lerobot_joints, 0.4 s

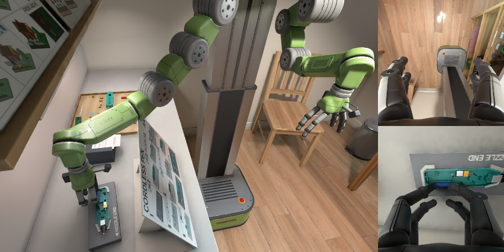R joints 61 40 2 41 150 99 81, 347 -673 50, 0 0 -100, 99 15 0, 26, tips 19 -20 147, 18 22 147, -18 17 145, -18 -17 145. L joints -5 -58 91 84 111 158 -154, 348 172 252, 0 0 -100, 0 -100 0, 126, tips 18 74 147, 18 -74 147, -18 -74 147, -18 74 147. Torso joints 824. Base. Camera 833 -457 734, -75 20 -63, 21 98 5
{"right_j1.pos": 60.8, "right_j2.pos": 39.5, "right_j3.pos": 2.2, "right_j4.pos": 40.7, "right_j5.pos": 149.9, "right_j6.pos": 98.9, "right_j7.pos": 80.6, "right_grip.pos": 21, "right_thumb_x.pos": 18.6, "right_thumb_y.pos": -19.7, "right_thumb_z.pos": 146.6, "right_index_x.pos": 18.4, "right_index_y.pos": 22.3, "right_index_z.pos": 146.5, "right_middle_x.pos": -18.4, "right_middle_y.pos": 17.4, "right_middle_z.pos": 145.1, "right_ring_x.pos": -18.4, "right_ring_y.pos": -17.2, "right_ring_z.pos": 145.0, "left_j1.pos": -5.1, "left_j2.pos": -58.3, "left_j3.pos": 91.1, "left_j4.pos": 83.6, "left_j5.pos": 111.3, "left_j6.pos": 158.0, "left_j7.pos": -153.6, "left_grip.pos": 100, "left_thumb_x.pos": 18.4, "left_thumb_y.pos": 74.0, "left_thumb_z.pos": 146.6, "left_index_x.pos": 18.4, "left_index_y.pos": -74.1, "left_index_z.pos": 146.5, "left_middle_x.pos": -18.4, "left_middle_y.pos": -74.1, "left_middle_z.pos": 146.5, "left_ring_x.pos": -18.4, "left_ring_y.pos": 74.1, "left_ring_z.pos": 146.5, "t1.pos": 824.3, "forward.pos": 0.0, "left.pos": 0.0, "turn_left.pos": 0.0}

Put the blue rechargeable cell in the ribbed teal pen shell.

{"right_j1.pos": 60.8, "right_j2.pos": 39.5, "right_j3.pos": 2.2, "right_j4.pos": 40.7, "right_j5.pos": 149.9, "right_j6.pos": 98.9, "right_j7.pos": 80.6, "right_grip.pos": 25, "right_thumb_x.pos": 18.6, "right_thumb_y.pos": -23.2, "right_thumb_z.pos": 146.5, "right_index_x.pos": 18.4, "right_index_y.pos": 23.8, "right_index_z.pos": 146.6, "right_middle_x.pos": -18.4, "right_middle_y.pos": 23.5, "right_middle_z.pos": 146.1, "right_ring_x.pos": -18.4, "right_ring_y.pos": -23.4, "right_ring_z.pos": 146.1, "left_j1.pos": -5.1, "left_j2.pos": -58.3, "left_j3.pos": 91.1, "left_j4.pos": 83.6, "left_j5.pos": 111.3, "left_j6.pos": 158.0, "left_j7.pos": -153.6, "left_grip.pos": 100, "left_thumb_x.pos": 18.4, "left_thumb_y.pos": 74.0, "left_thumb_z.pos": 146.6, "left_index_x.pos": 18.4, "left_index_y.pos": -74.1, "left_index_z.pos": 146.5, "left_middle_x.pos": -18.4, "left_middle_y.pos": -74.1, "left_middle_z.pos": 146.5, "left_ring_x.pos": -18.4, "left_ring_y.pos": 74.1, "left_ring_z.pos": 146.5, "t1.pos": 824.2, "forward.pos": 0.2, "left.pos": 0.0, "turn_left.pos": 0.0}
